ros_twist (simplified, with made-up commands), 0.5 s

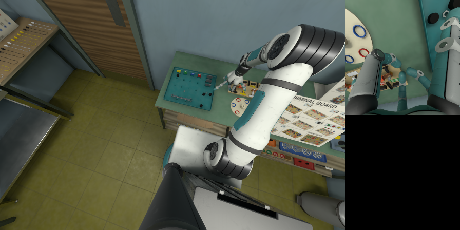R 617 -59 77, 3 1 -100, 96 26 3, 19, tips 0 -17 132, 111 -36 131, 10 14 132, -11 14 133, -113 -36 129. Base. Camera -3 202 818, 35 10 -93, 28 -96 0

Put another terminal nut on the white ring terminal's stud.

twist: {linear: {x: -0.095, y: 0.220, z: -0.033}, angular: {x: -0.02, y: 0.04, z: 0.30}}
gripper: {position: 0.019}
thumb: {thumb_x: 0.000, thumb_y: 0.000, thumb_z: 0.000}
index: {index_x: 0.000, index_y: 0.000, index_z: 0.000}
middle: {middle_x: 0.000, middle_y: 0.000, middle_z: 0.000}
ring: {ring_x: 0.000, ring_y: 0.000, ring_z: 0.000}
little: {little_x: 0.000, little_y: 0.000, little_z: 0.000}
cmd_vel: {linear: {x: 0.000, y: 0.000}, angular: {z: 0.000}}
